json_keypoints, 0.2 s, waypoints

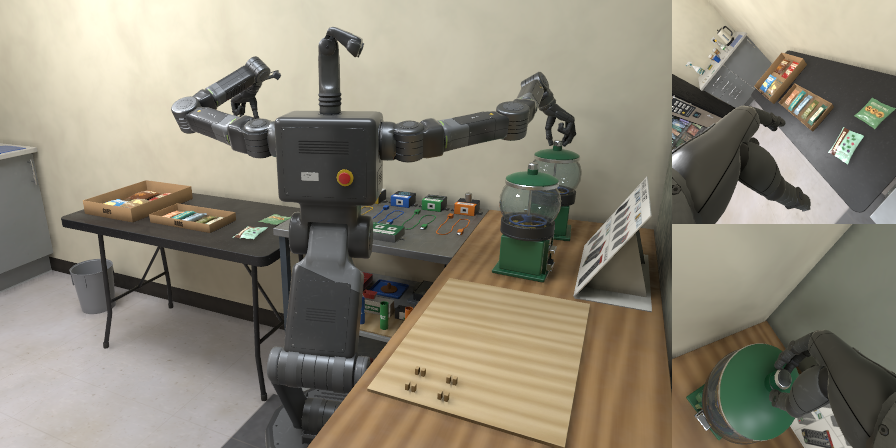R 478 -700 339, -1 0 -100, 20 -98 0, 28, tips 14 23 124, 24 66 126, 7 67 126, -10 40 57, -22 40 52. L 428 429 403, 0 0 -100, -54 -84 0, 96, tips 15 12 123, 24 -104 125, 6 -106 125, -10 -40 66, -21 -39 60. Base. Camera -1524 -365 718, 92 21 -33, 22 -98 -2
{"right": {"points": [479.6, -700.3, 458.8, 473.4, -676.8, 338.9, 482.9, -724.0, 338.8], "thumb": [14.0, 23.4, 124.4], "index": [24.5, 66.4, 125.9], "middle": [6.6, 66.7, 126.5], "ring": [-9.7, 40.1, 56.8], "little": [-21.9, 39.8, 52.1]}, "left": {"points": [427.9, 428.2, 523.4, 396.6, 379.8, 403.3, 459.4, 477.3, 403.6], "thumb": [15.4, 12.3, 122.7], "index": [23.7, -104.2, 124.8], "middle": [6.0, -106.0, 124.9], "ring": [-9.8, -40.4, 65.7], "little": [-21.4, -38.7, 59.9]}, "base": [0.0, 0.0, 0.000]}

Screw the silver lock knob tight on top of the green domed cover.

{"right": {"points": [478.2, -700.1, 458.4, 460.5, -678.1, 338.4, 495.2, -722.7, 338.4], "thumb": [15.0, 21.4, 124.4], "index": [24.5, 71.8, 125.9], "middle": [6.6, 73.7, 124.5], "ring": [-9.7, 39.1, 60.8], "little": [-20.9, 38.8, 55.1]}, "left": {"points": [427.2, 428.0, 523.7, 396.1, 379.6, 403.5, 458.9, 477.1, 403.9], "thumb": [15.4, 12.4, 122.7], "index": [23.8, -105.9, 124.0], "middle": [6.0, -106.2, 124.9], "ring": [-9.8, -40.5, 65.3], "little": [-21.3, -38.6, 59.8]}, "base": [-0.1, 0.0, 0.000]}
